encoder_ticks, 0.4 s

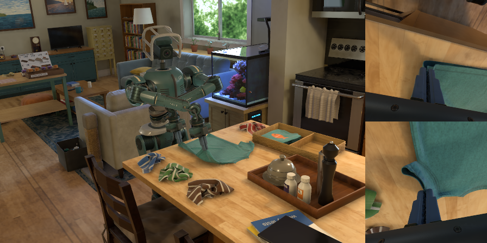R joints 104 27 -116 78 101 -61 48, 593 -139 86, 23 9 -97, -2 100 9, 3. L joints 96 -12 -106 94 86 -80 108, 339 -119 38, 19 8 -98, -4 100 8, 3. Torso joints 457. Base. Camera 1931 -1220 843, -77 55 -33, 59 80 -5
3235,2350,726,2930,3194,1352,2593,3,3146,1914,843,3115,3025,1139,3279,3,457,0,0,2048

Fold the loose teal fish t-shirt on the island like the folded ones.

3247,2264,746,2873,3237,1331,2612,4,3166,1934,842,3154,3030,1115,3296,3,457,0,0,2048
